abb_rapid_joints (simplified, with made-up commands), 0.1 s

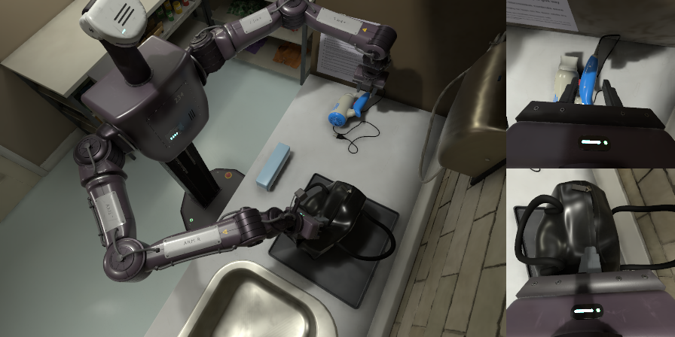R joints 84 31 -91 87 -37 -7 -130, 640 33 1061, 47 58 -67, 86 -14 48, 0. L joints 109 60 -125 60 -80 5 6, 503 592 1019, -3 21 -98, 99 14 1, 46. Torso joints 801. Base. Camera 690 -219 1907, -36 29 -89, 79 60 -12
T_ROB_R: MoveAbsJ [84.5,31.3,-91.3,87.5,-37.1,-6.9,-130.5], v10, fine, tool0;
T_ROB_R: g_MoveTo 0.0;
T_ROB_L: MoveAbsJ [109.2,60.5,-125.1,59.7,-79.6,4.8,6.1], v10, fine, tool0;
T_ROB_L: g_MoveTo 45.7;
Set_torso [801.4];
Set_base [0.0,0.0,0.0];

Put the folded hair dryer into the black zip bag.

T_ROB_R: MoveAbsJ [85.5,29.7,-89.6,81.1,-43.9,2.7,-127.0], v300, fine, tool0;
T_ROB_R: g_MoveTo 0.3;
T_ROB_L: MoveAbsJ [109.3,60.5,-125.1,59.7,-79.6,4.8,6.1], v10, fine, tool0;
Set_base [0.0,0.2,0.0];
